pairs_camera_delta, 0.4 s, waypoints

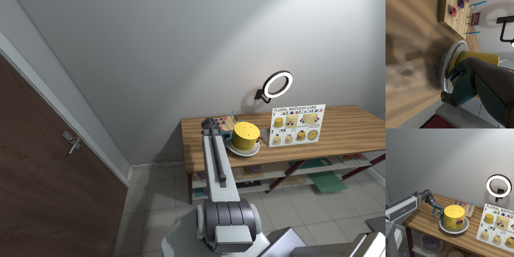R 241 116 915, 41 91 11, 66 -37 66, 35, tips 15 23 122, 23 71 123, 6 73 123, -8 31 78, -18 32 70. Base. Camera 1655, 0 -71 -71

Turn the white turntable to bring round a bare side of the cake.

position x=-3 y=-37 z=+39 rotation rx=+0.0 ry=+5.3 rz=+5.5 grip=+2 thumb thumb_x=+0 thumb_y=+0 thumb_z=+0 index index_x=+1 index_y=+3 index_z=+0 middle middle_x=+0 middle_y=+0 middle_z=+0 ring ring_x=+0 ring_y=-1 ring_z=-1 little little_x=+0 little_y=+0 little_z=+0 | base forward=+0 left=+0 turn_left=+0.0
